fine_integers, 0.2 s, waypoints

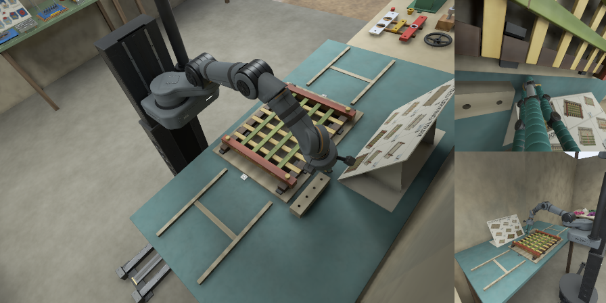R 669 190 10, 1 40 -92, -85 48 20, 21. Base. Camera 895 -349 869, -53 33 -78, 70 69 -18
66868,18986,986,-14084,25186,5176,2103,0,0,0

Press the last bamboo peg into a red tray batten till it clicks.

66864,18945,2668,-14138,25155,5176,967,0,1,0
